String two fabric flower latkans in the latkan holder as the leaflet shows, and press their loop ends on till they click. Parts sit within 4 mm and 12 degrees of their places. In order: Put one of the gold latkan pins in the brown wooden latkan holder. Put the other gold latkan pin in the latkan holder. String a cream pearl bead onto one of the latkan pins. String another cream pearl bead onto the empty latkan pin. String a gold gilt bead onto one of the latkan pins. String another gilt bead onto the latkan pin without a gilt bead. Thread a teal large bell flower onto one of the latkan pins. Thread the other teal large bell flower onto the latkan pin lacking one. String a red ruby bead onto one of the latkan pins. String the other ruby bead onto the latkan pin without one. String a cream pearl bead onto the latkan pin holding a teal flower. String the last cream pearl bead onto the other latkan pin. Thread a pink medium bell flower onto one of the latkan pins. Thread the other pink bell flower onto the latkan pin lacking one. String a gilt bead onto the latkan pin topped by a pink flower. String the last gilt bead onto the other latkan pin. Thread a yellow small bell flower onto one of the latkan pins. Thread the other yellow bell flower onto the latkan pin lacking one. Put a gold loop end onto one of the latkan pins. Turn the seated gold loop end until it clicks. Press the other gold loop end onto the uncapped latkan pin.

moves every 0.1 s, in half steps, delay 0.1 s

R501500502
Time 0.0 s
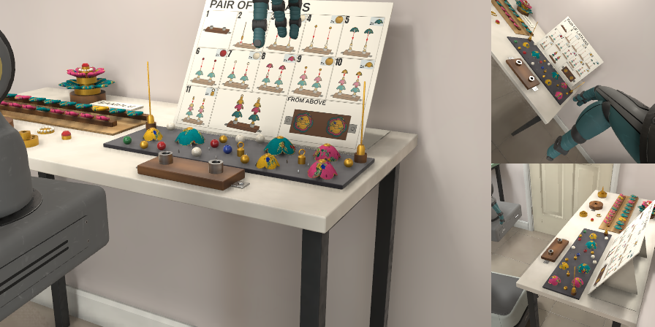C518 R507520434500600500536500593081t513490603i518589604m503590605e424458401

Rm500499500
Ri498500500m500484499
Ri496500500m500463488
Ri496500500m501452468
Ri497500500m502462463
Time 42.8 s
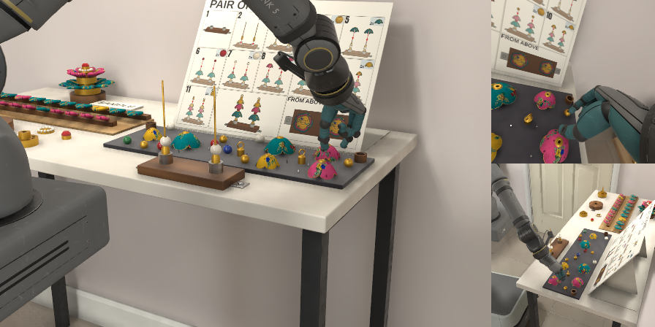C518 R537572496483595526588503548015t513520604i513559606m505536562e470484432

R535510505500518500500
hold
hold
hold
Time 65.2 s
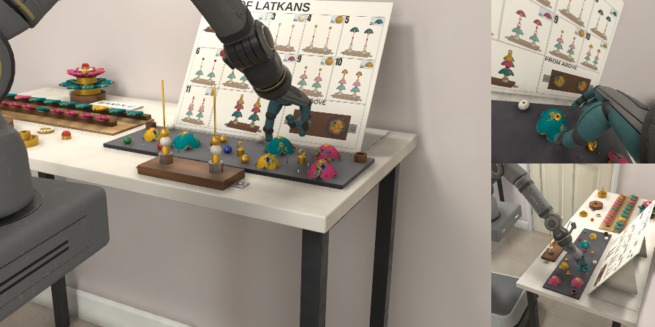C518 R517574520488595529590498544037t513505604i512573606m505536562e461483444

R487524526
R490520519
R496516509
R498510505
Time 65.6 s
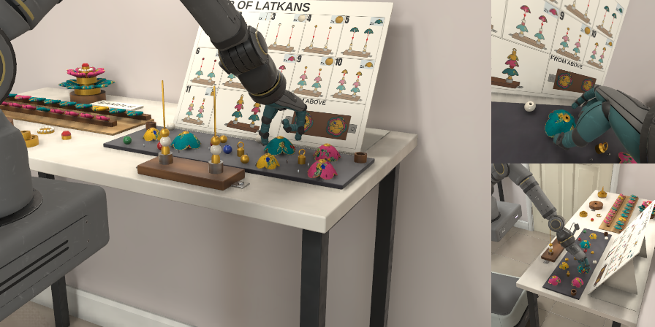C518 R515577524489595529591498541037t513505604i512573606m505536562e458485449

R499508503
R500504500
hold
hold
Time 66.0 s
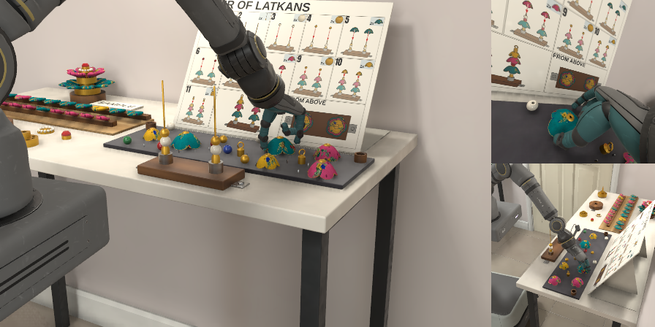C518 R515578524489595529591498541037t513505604i512573606m505536562e458487450

Rt500504500i500498500
Rt500506500i500496500
hold
Rt500505500i500496500
Rt500504500i500496500
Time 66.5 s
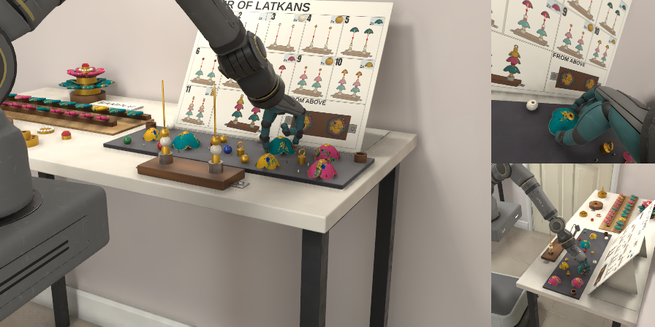C518 R515578524489595529591498541030t513510604i512569606m505536562e458486450

Ri500495500
Rt500499500i500499500
Rt500501500i501499500
R501500502500498500500t500503500i501498500m500500499
R504502507500484500500i500498500
R509502516498468501500m500500498
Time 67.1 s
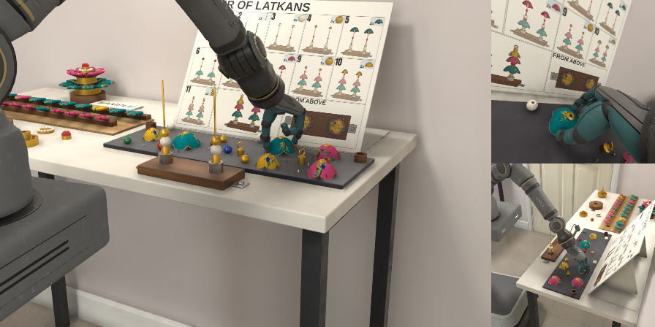C518 R515578524489595529591498542028t513511604i513567606m505536562e458486450

R514502520498456501500t500502500
R517498522500454500500
R514496517503466501500
R510496510
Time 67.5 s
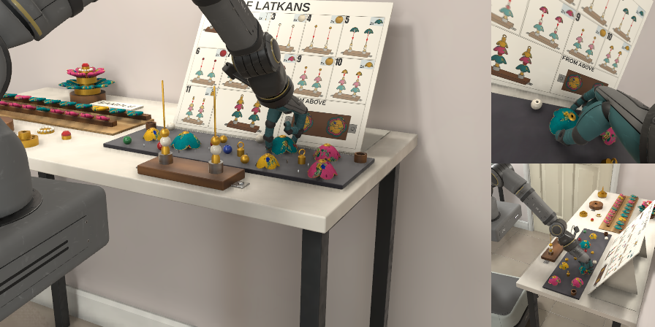C518 R516579527483595525581499559029t513511605i512567606m505536560e471492442

hold
hold
hold
R500502500
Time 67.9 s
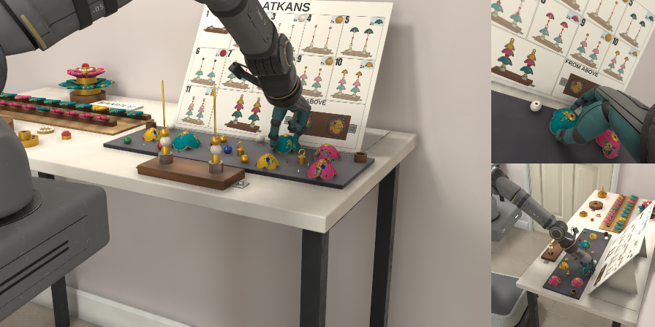C518 R517578528481595525576498565028t513512605i512567606m505536560e475496438

R501504502498500501500t500501500i500499500
R505506502497506504500t500499500i500501500
R509508504494514506500t500498500i500502500
R511514503490514510500t500498500i500503500
R509516504489508513500t500498500i500503500
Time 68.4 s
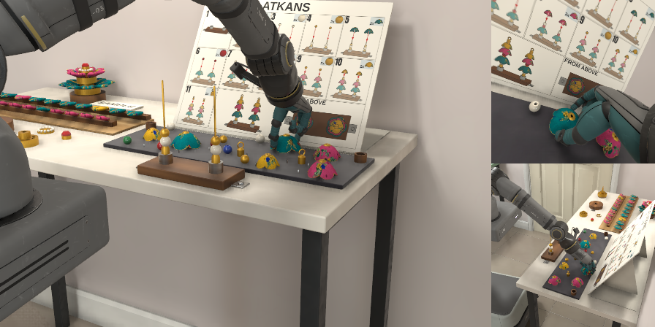C518 R518579528480595524578500563030t514510605i512568606m505536560e475497439

R505514502491504512500t499495500i500506500
Rt499495500i500507500m500500501
Rm500500502
Ri500502500
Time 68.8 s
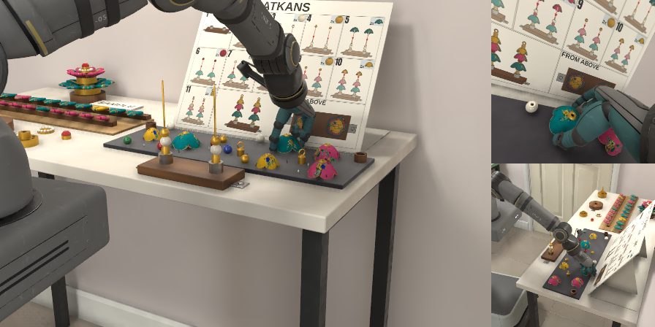C518 R519581529475595520580509560039t513504605i512574606m505536560e476501440

Rt499499500i500499500
Rt499501500m500500501
hold
R500502500
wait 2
R500500500t500502500i500499500
Rt500504500i500497500
hold
Rt500504500i500497500
Rt500504500i500497500
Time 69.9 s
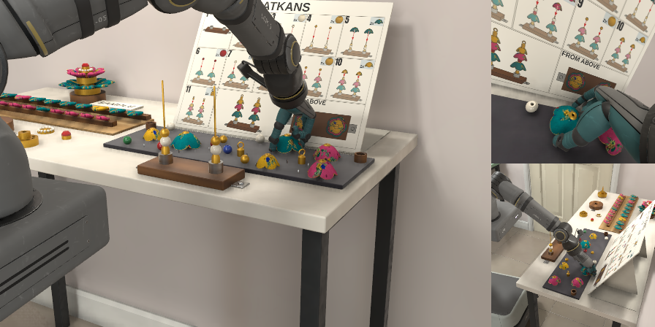C518 R519581529475595520580509559038t513504604i512573606m505536562e476501440

R500498500t500504500i500497500
Rt500502500i500499500
Rm500500499
R500496500t500501500m500500498
hold
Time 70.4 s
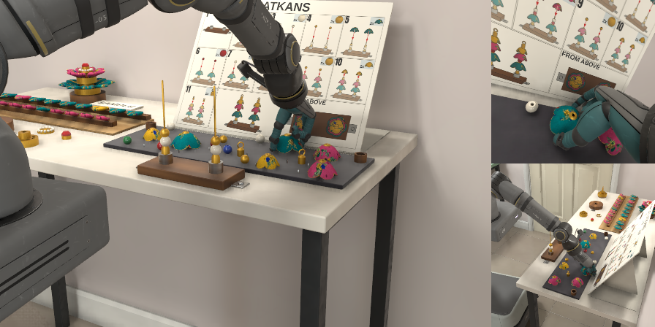C518 R518581529475595520580509559037t513505604i512573606m505536562e476500440

R500492500
R500488500t500502500i500498500m500500499
R496466493
R491440484500498500500
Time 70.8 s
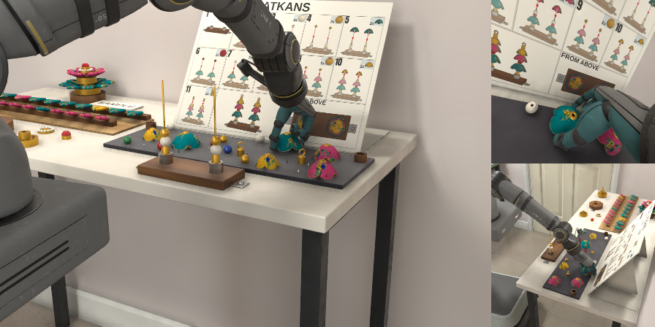C518 R519580529475595520580509560037t513505604i512573606m505536560e476500440

R481414462e491432448
R469402444500494500500e485418428
R461400426500492500500
R453402416500490500500
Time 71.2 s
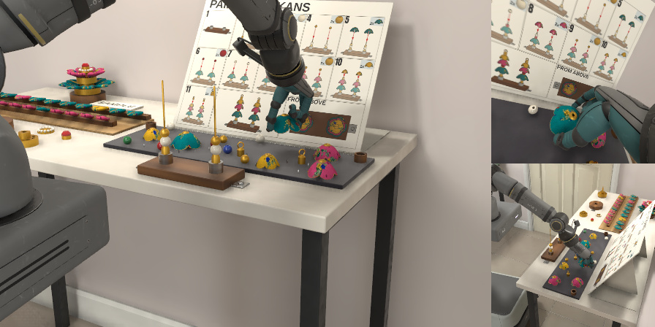C518 R516569524475595520579508560037t513505604i512573606m505536560e475491434

R448406412500490500500
R445410407499490503500
R441416407499490503500
R436426407499492503500
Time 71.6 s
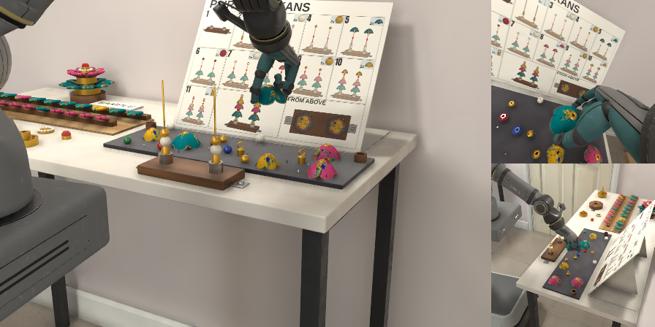C518 R508553510474595519576508564037t513505604i512573606m505536560e468476419

R437444421498494501500
R444462437498496501500
R460480461
R476490477
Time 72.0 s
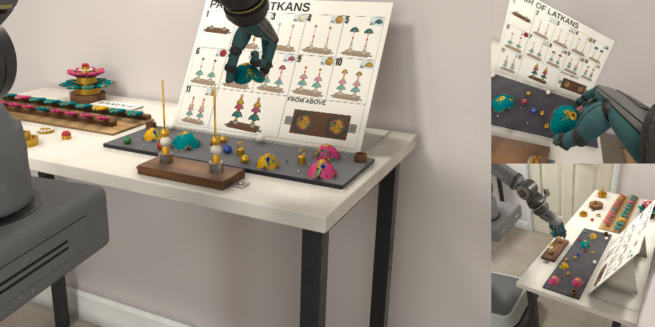C518 R498543496474595518574508567037t513505604i512573606m505536560e456467406

hold
hold
hold
hold
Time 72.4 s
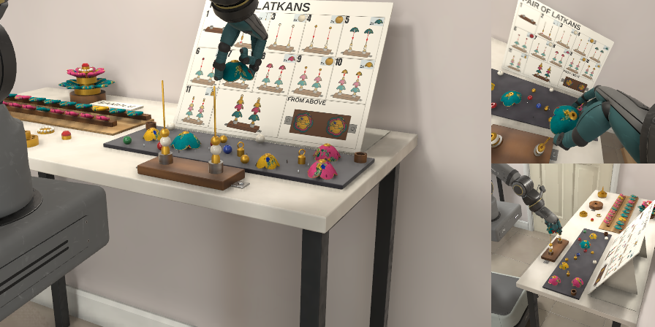C518 R495541493473595517573509567037t513505604i512573606m505536560e453465404

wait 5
R476498490500496500500t500501500i500499500
R456500483500494500500t499500500i500499500
R447506479500492500500t500501500e472490475
R456514483500494500500t500501500i500499500e482494480
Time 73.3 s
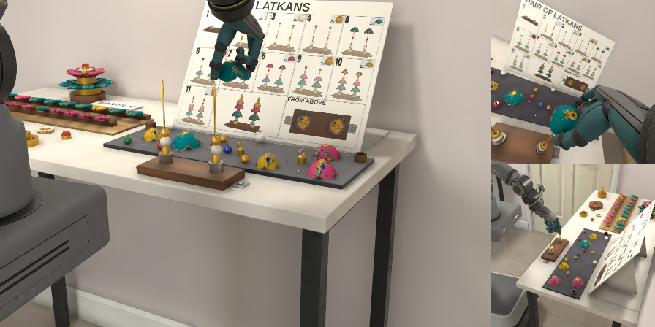C518 R492541492473595517572509568037t513505604i512573605m505536560e451464402

R474524490
R488530495
R497530499
R504526503
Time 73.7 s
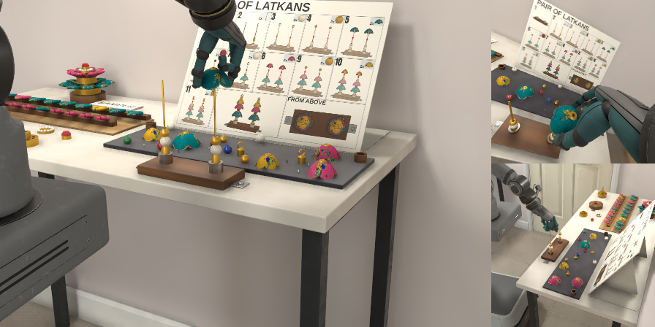C518 R486544490472595516571508570037t513505604i512573605m505536560e449464400

R504522503
R505518504
hold
Rt501502500
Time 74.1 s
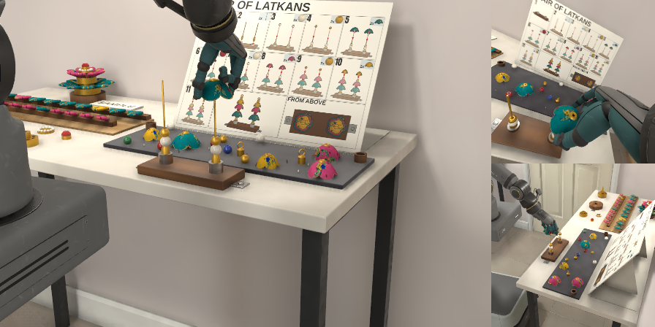C518 R487548490472595516571508570037t513505604i512573605m505536560e451464402

Ri500498500
hold
Rt500502500
hold
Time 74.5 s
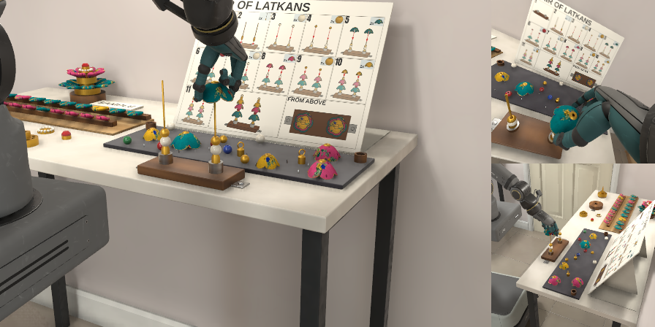C518 R487549490472595516571509570037t513505604i512573605m505536560e451465402

R500512500
R499532498i500498500
R499560498
R500586500
R498592501
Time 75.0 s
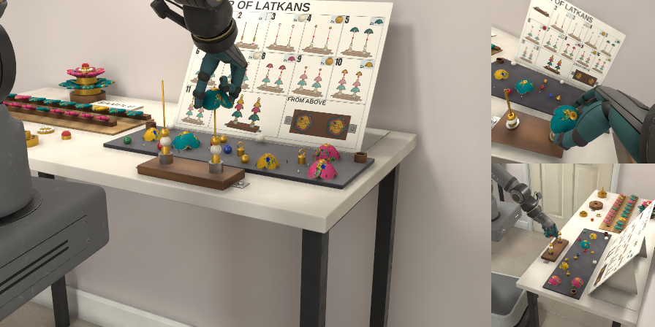C518 R487553490472595516571509570037t513505604i512573605m505536560e453465404

R498582501
R500556500t499503500i500497500
R500530500
hold
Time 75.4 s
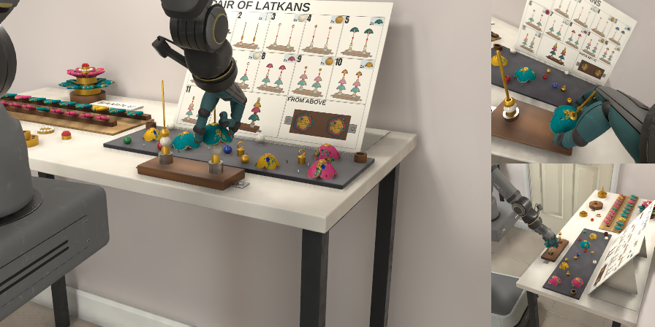C518 R487567490472595516570509570037t513505604i512572605m505536560e458468410

hold
hold
Rt500500501i501500500
R501502502t500499501i501501501
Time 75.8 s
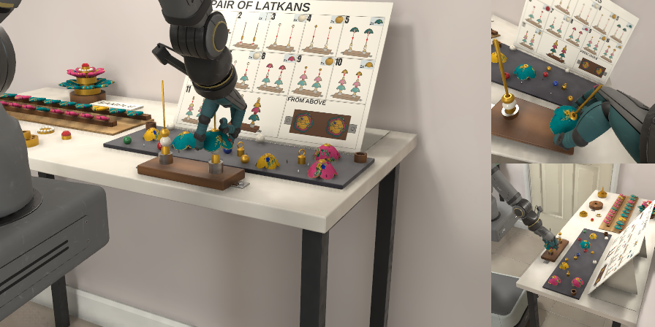C518 R487568490472595516571509570036t512505604i512572605m505536560e459468411

Rt500499500i500502500
Rt500499500
R502500499t501498500i500501500
Ri500502500m500500501
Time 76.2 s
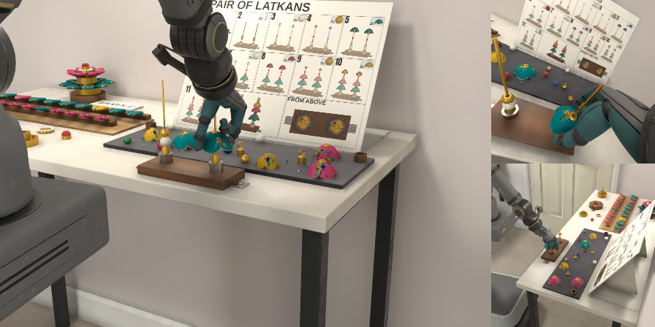C518 R487569490472595516571509570039t512504605i512574606m505536560e459468412

Rm500500502
hold
R500484500499494498500
R501454497498486497500m500500501
R503422501496476493500
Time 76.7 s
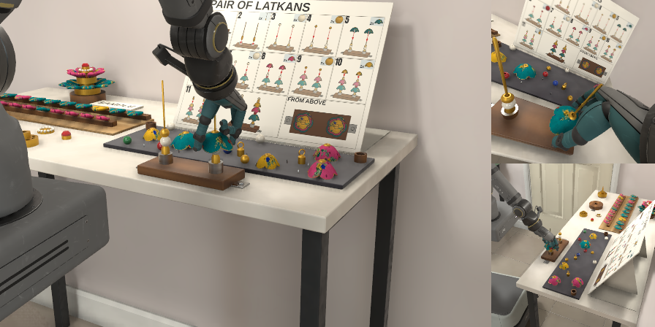C518 R487568490472595516570508571041t513502605i512576606m505536562e459468411

R502398508497466490500
R497398527496460489500
R489412550498456488500
R481440573497454486500
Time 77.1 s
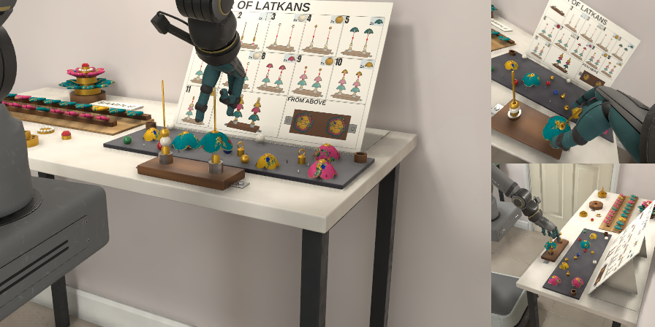C518 R487554491475596510558507581041t513502605i512576606m505536562e458468402

R476470587498454485500e549530541
R476496592499454487500e555540556
R476516592499456487500e556546563
R477530589501456486500
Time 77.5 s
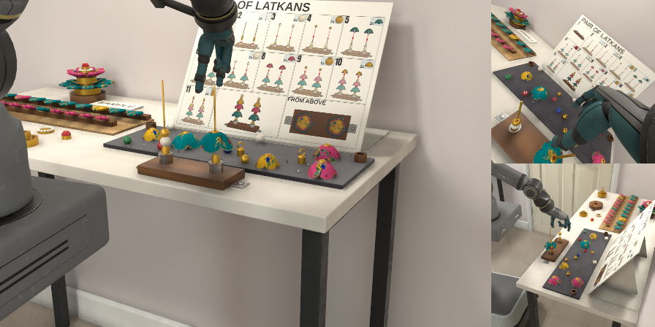C518 R484547503481598503536504593041t513502605i512576606m505536562e464472406

R476538587503456485500
R476548584504454486500
R477556582504454486500
R478568579507454487500
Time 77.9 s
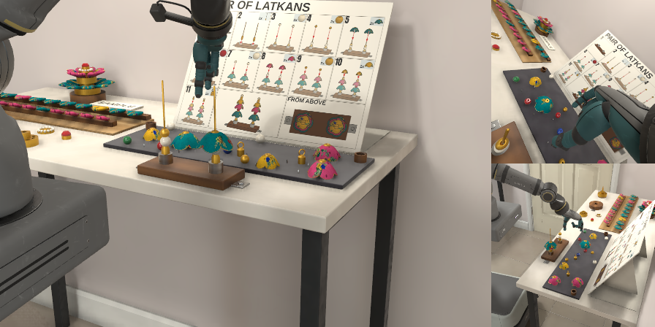C518 R480552517489599499511502599041t513502605i512576606m505536562e473481418

R479580576507454487500
R476586568507458487500
R480586557506464490500
R483570539505474493500
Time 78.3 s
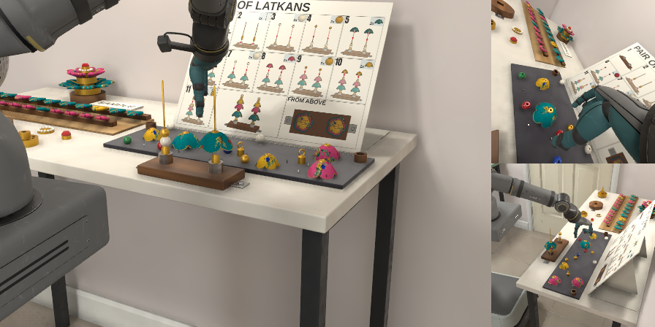C518 R477565530496600500485499599041t513502605i512576606m505536562e478495430

R491542521504486495500
R498518508
hold
R500500500
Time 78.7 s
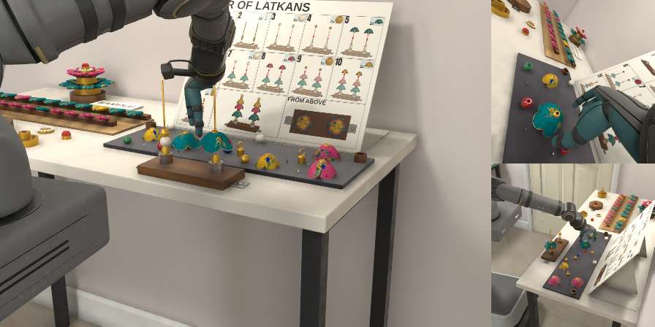C518 R475574535499600502474498596041t513502605i512576606m505536562e479502436

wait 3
R500498500
R500496500
hold
hold
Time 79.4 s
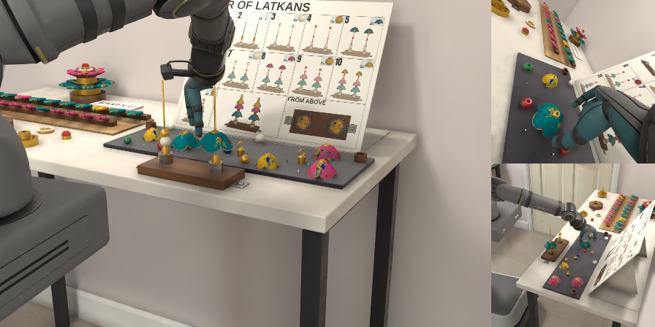C518 R475573535500600502474498597041t513502605i512576606m505536562e479502436

hold
hold
R500500500e491486508
Re478468514
Re467454523
